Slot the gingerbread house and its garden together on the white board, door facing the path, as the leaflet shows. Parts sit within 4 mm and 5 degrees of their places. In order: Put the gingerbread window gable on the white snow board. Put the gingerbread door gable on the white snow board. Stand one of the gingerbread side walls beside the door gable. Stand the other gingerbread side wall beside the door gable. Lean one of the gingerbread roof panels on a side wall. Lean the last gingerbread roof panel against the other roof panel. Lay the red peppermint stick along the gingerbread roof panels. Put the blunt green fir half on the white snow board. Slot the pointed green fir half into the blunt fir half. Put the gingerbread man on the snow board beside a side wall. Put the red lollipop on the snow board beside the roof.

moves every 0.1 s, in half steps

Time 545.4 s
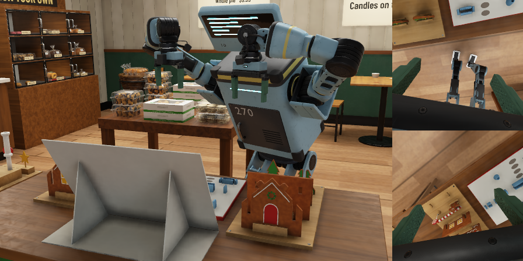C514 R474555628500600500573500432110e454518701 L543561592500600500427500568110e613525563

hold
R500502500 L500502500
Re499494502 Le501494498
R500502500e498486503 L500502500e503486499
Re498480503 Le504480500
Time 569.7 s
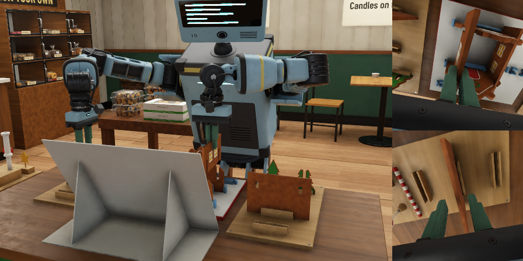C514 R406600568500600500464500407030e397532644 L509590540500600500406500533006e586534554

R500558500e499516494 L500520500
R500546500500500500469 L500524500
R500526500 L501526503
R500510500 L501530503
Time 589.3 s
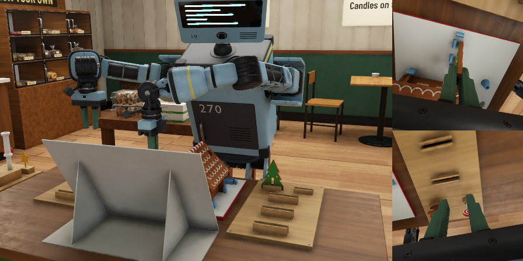C514 R406587594500600500405501532028e388538670 L461606568501600500533500595006e537538570

L500530493
L499510497
hold
hold
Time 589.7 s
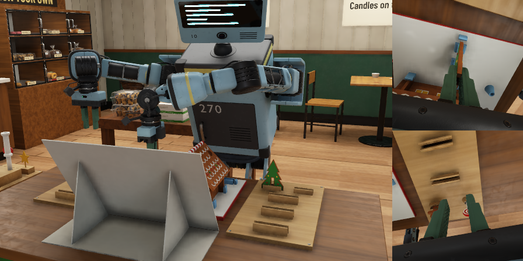C514 R406587594500600500405500532028e388538670 L461609568501600499533500594006e536540570

L503502502
L503506502498500499500
L504514500
L502524501e496506502
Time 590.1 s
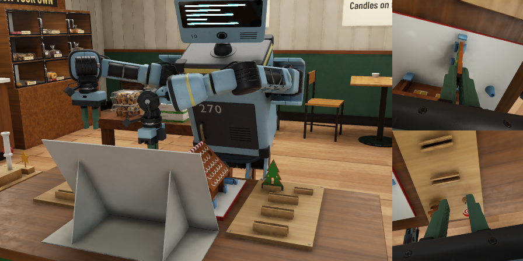C514 R406587594500600500405500532028e388538670 L461611568501600498533501594006e537541570

L500528500
L500526500
L503520499
hold
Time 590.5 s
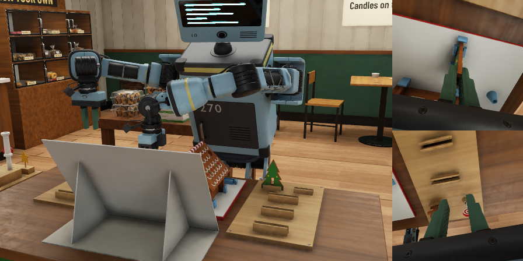C514 R406587594500600500405500532028e388537670 L461616568501600499533501594006e536543570

hold
hold
R508504503500492500500 L501502498500500500518
R517506506500482500503
R524508511500472500500
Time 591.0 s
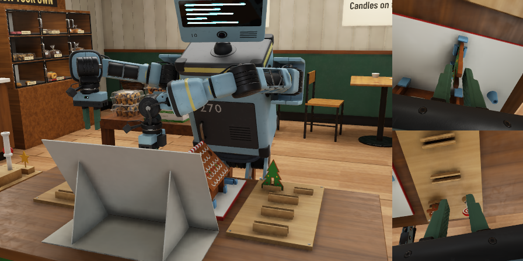C514 R408587595500600500403500525030e388538670 L461616568501600499533501595024e536543570

R527508513500466500500 L500496500
R528510515500462500500 L499476502
R529508514500462500500 L500454500
R529508514500464500500 L511450498
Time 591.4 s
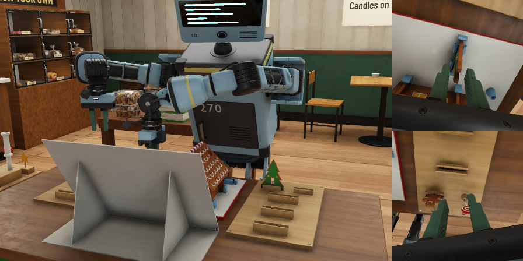C514 R414589598500600500400500498031e388539671 L461611568501600499533501594024e537540570

R530508512500464500503 L523454498500500500503
R530510512500462500500e501498503 L546452494e543454480
R529510514500462500500e501496503 L566444492500500500505
R531508515500464500500 L582440490
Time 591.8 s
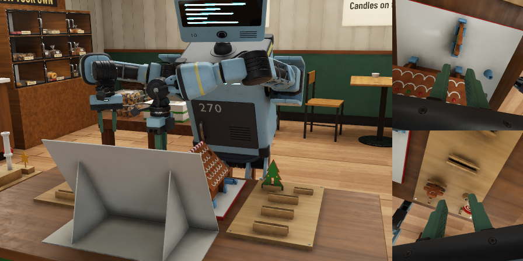C514 R420591601500600500404500471034e388539672 L470600567500600498533502595024e547531565

R531510515501464498500 L590442493501502498507
R529512514500462500500 L592444492e592456478
R527516513500462500503 L594450491e593460484
R526516512500464500500 L598456491e598468487
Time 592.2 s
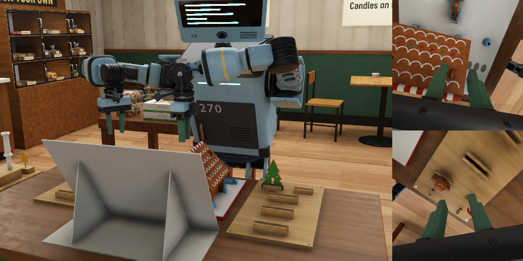C514 R426594604500600500416500445036e388540671 L490588565501600498533501594031e566522560

R526518512500464500500 L602466492502502501504e604476490
R526520512500462500500 L604482493
R524522511500462500500 L606496494
R520526510500464500500 L609504493e605504503
